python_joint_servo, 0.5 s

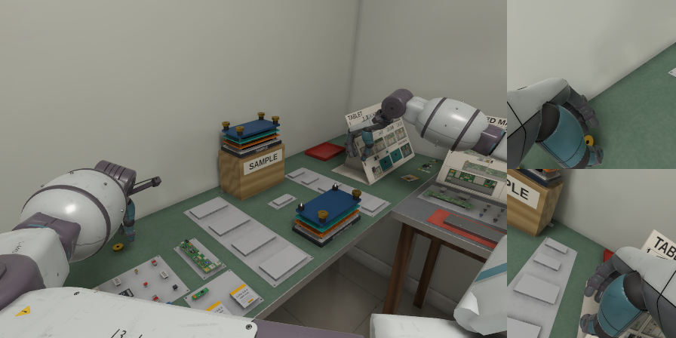R joints 48 67 -11 93 59 -69 17, 722 -629 983, -1 0 -100, 99 -16 -1, 29, tips 21 33 153, 34 83 154, 9 83 154. L joints 106 36 -91 72 -119 52 -136, 953 212 919, -1 -1 -100, -100 4 1, 30, tips 22 -33 153, 33 -83 155, 9 -83 154. Torso joints 468. Base. Camera 151 390 1466, 69 -58 -44, -65 -76 -3
right.servo_j([0.843, 1.172, -0.200, 1.615, 1.027, -1.206, 0.291])
right.gripper.move(0.029)
right.move_thumb(0.021, 0.033, 0.153)
right.move_index(0.034, 0.083, 0.154)
right.move_middle(0.009, 0.083, 0.154)
left.servo_j([1.843, 0.634, -1.593, 1.253, -2.076, 0.916, -2.376])
left.gripper.move(0.030)
left.move_thumb(0.022, -0.033, 0.153)
left.move_index(0.033, -0.083, 0.155)
left.move_middle(0.009, -0.083, 0.154)
torso.move(0.468)
base.move(0.000, 0.000, 0.000)

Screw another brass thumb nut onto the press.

right.servo_j([0.843, 1.172, -0.199, 1.615, 1.028, -1.206, 0.291])
left.servo_j([1.826, 0.607, -1.590, 1.142, -2.079, 0.888, -2.382])
left.move_thumb(0.022, -0.032, 0.154)
